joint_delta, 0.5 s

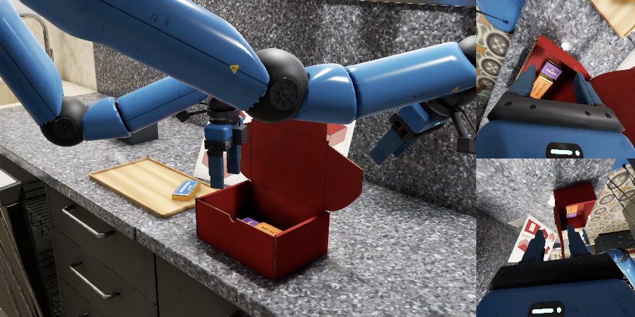R joints 17 53 47 38 -112 -105, 667 -264 259, -7 61 -79, -99 -14 -1, 45. L joints -21 21 90 -1 -110 -36, 527 51 140, 2 1 -100, 83 55 3, 75. Torso joints 845. Base. Camera -51 -875 576, 52 78 -34, 83 -55 0

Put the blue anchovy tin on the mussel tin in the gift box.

R500500499500501500500 L562468536511484657497 B500500500
